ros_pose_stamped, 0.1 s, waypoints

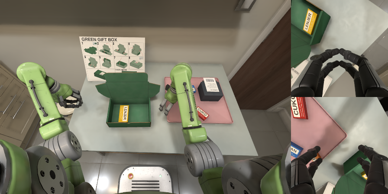R 461 -138 127, 0 1 -100, -71 70 1, 97, tips 19 -57 147, 18 57 147, -18 57 147, -18 -57 147. L 456 364 160, 8 -22 -97, -49 84 -23, 0, tips 19 5 146, 18 -8 146, -18 -7 146, -18 6 146. Base. Head 0 57. Camera 101 1 770, 54 0 -84, 0 -100 0
right_pose: {position: {x: 0.4608, y: -0.1377, z: 0.1272}, orientation: {x: -0.387, y: 0.922, z: 0.005, w: 0.002}}
right_gripper: {position: 0.0973}
right_thumb: {thumb_x: 0.0185, thumb_y: -0.0568, thumb_z: 0.1465}
right_index: {index_x: 0.0184, index_y: 0.0565, index_z: 0.1469}
right_middle: {middle_x: -0.0184, middle_y: 0.0565, middle_z: 0.1468}
right_ring: {ring_x: -0.0184, ring_y: -0.0571, ring_z: 0.1468}
left_pose: {position: {x: 0.4555, y: 0.3637, z: 0.1596}, orientation: {x: -0.257, y: 0.960, z: -0.116, w: 0.010}}
left_gripper: {position: 0.0000}
left_thumb: {thumb_x: 0.0188, thumb_y: 0.0054, thumb_z: 0.1461}
left_index: {index_x: 0.0184, index_y: -0.0076, index_z: 0.1462}
left_middle: {middle_x: -0.0184, middle_y: -0.0067, middle_z: 0.1456}
left_ring: {ring_x: -0.0184, ring_y: 0.0063, ring_z: 0.1456}
base: {forward: 0.0000, left: 0.0000, turn_left: 0.000}
head: {pan: 0.002, tilt: 1.000}

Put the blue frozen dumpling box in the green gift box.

right_pose: {position: {x: 0.5009, y: -0.1877, z: 0.1272}, orientation: {x: -0.493, y: 0.870, z: -0.001, w: 0.002}}
right_gripper: {position: 0.0975}
right_thumb: {thumb_x: 0.0185, thumb_y: -0.0565, thumb_z: 0.1464}
right_index: {index_x: 0.0184, index_y: 0.0568, index_z: 0.1469}
right_middle: {middle_x: -0.0184, middle_y: 0.0568, middle_z: 0.1468}
right_ring: {ring_x: -0.0184, ring_y: -0.0574, ring_z: 0.1468}
left_pose: {position: {x: 0.4562, y: 0.3638, z: 0.1593}, orientation: {x: -0.254, y: 0.960, z: -0.114, w: 0.017}}
left_thumb: {thumb_x: 0.0188, thumb_y: 0.0031, thumb_z: 0.1451}
left_index: {index_x: 0.0184, index_y: -0.0044, index_z: 0.1451}
left_middle: {middle_x: -0.0184, middle_y: -0.0036, middle_z: 0.1442}
left_ring: {ring_x: -0.0184, ring_y: 0.0031, ring_z: 0.1442}
base: {forward: 0.0005, left: -0.0007, turn_left: 0.000}
head: {pan: 0.004, tilt: 0.996}
